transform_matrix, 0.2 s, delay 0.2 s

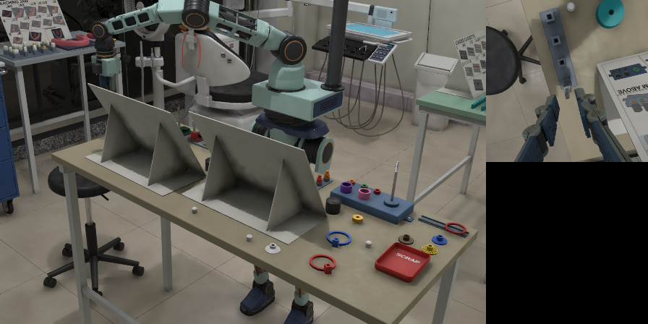R 465 -490 1001, -1 0 -100, 0 100 0, 27. Base. Camera 1662 1149 1676, -70 -58 -41, -64 76 3
matrix: -1.000 0.005 -0.009 0.465 0.005 1.000 -0.002 -0.490 0.009 -0.002 -1.000 1.001; gripper: 0.027
base: 0.000 0.000 0.000

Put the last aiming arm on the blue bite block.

matrix: -1.000 0.012 -0.005 0.465 0.012 1.000 -0.005 -0.491 0.005 -0.005 -1.000 0.951
